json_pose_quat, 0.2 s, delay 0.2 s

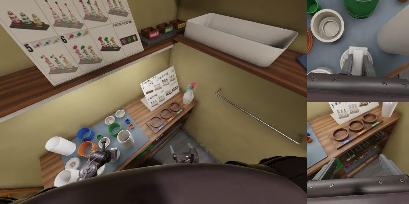R 267 -195 977, 78 1 -62, 1 -100 0, 104. L 321 263 842, 35 -1 -94, -3 -100 0, 23. Base. Head -7 53. Camera 125 -10 1649, 60 -7 -80, -12 -99 0
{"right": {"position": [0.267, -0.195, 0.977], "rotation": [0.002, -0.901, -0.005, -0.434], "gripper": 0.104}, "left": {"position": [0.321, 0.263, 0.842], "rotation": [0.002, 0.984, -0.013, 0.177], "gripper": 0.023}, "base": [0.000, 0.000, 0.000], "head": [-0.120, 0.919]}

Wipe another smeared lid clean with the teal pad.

{"left": {"position": [0.310, 0.265, 0.851], "rotation": [0.002, 0.984, -0.013, 0.175], "gripper": 0.017}}
